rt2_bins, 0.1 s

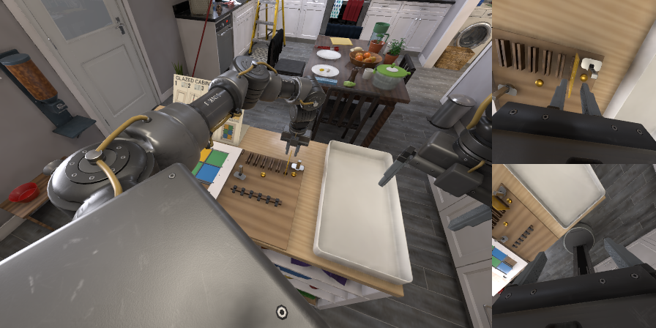R 456 -25 1305, 0 0 -100, 0 -100 0, 110. L 633 352 1013, 0 0 -100, 47 -88 0, 26. Base. Head 48 50. Camera 102 57 1617, 43 48 -77, 74 -67 0

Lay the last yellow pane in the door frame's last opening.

0 128 128 128 128 128 128 0 128 128 122 128 128 128 194 128 128 128 128 128
